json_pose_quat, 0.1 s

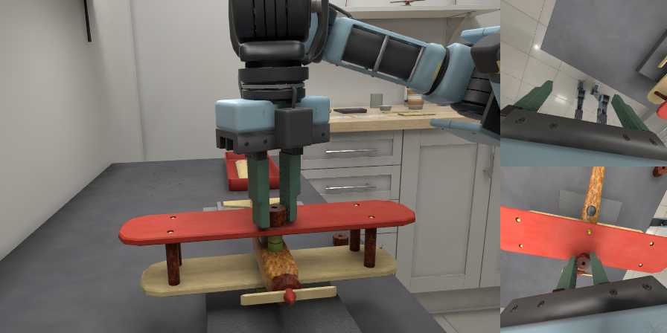R 544 -116 144, 0 -1 -100, -99 -15 0, 24. L 445 169 202, 0 0 -100, 0 -100 0, 110. Base. Camera 713 254 288, -35 -91 -22, -93 36 -3
{"right": {"position": [0.544, -0.116, 0.144], "rotation": [0.002, 0.760, -0.650, 0.003], "gripper": 0.024}, "left": {"position": [0.445, 0.169, 0.202], "rotation": [0.001, 1.000, 0.001, 0.000], "gripper": 0.110}, "base": [0.000, 0.000, 0.000]}

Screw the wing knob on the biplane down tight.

{"right": {"position": [0.544, -0.117, 0.144], "rotation": [0.002, 0.756, -0.655, 0.003], "gripper": 0.000}}
